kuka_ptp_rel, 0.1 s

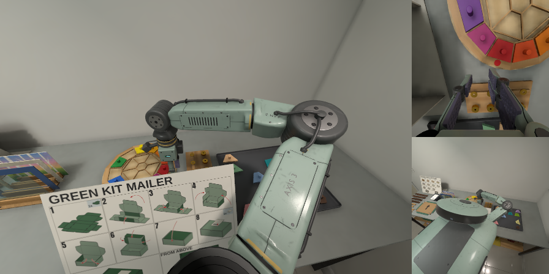R joints 38 112 -84 122 111 -83 162, 579 180 887, 0 1 -100, 97 22 1, 34. Torso joints 609. Base. Camera 240 10 1349, 76 10 -64, 12 -99 0

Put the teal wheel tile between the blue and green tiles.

PTP_REL {A1 3.61, A2 -1.12, A3 0.71, A4 0.29, A5 -0.71, A6 -1.01, A7 -6.79}
